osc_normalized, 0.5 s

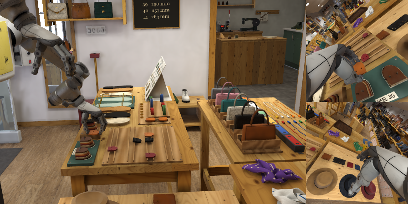R 528 -239 1337, 0 0 -100, 100 0 0, 104, tips 9 -10 133, 25 112 135, 7 113 135, -11 113 131. L 456 177 963, 0 0 -100, -96 -27 0, 42, tips 14 -21 134, 25 -79 136, 6 -79 135, -11 -47 60. Base. Camera 1045 -1108 1521, -22 93 -29, 97 22 -3

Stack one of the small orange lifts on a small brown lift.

[-0.001, -0.007, -0.001, 0.000, 0.000, 0.000, -1.00, 0.000, 0.000, 0.000, 0.000, 0.000, 0.000, 0.000, 0.000, 0.000, 0.000, 0.000, 0.000, -0.146, -0.516, -0.082, 0.000, 0.000, 0.000, 0.47, 0.000, 0.000, 0.000, 0.000, 0.000, 0.000, 0.000, 0.000, 0.000, 0.000, 0.000, 0.000, 0.000, 0.000, 0.000]
